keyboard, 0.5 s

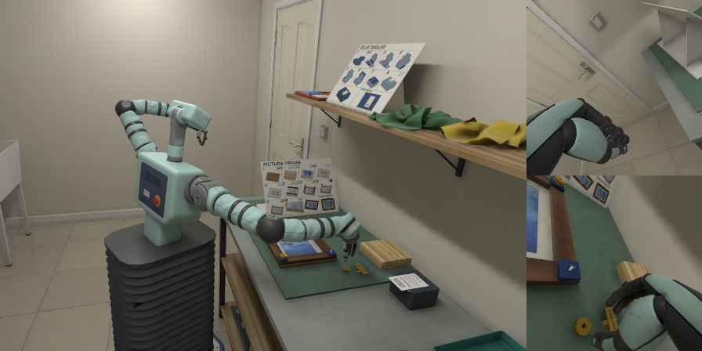R 370 722 1183, 0 100 0, 57 0 82, 36, tips 13 15 105, 20 63 106, 6 64 105. L -316 479 1884, 1 100 0, -76 1 -65, 0, tips 12 -36 104, 20 -41 105, 6 -43 105. Base. Camera 1635, 2 33 95, 100 -5 0

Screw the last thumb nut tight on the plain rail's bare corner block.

R> f23 w3
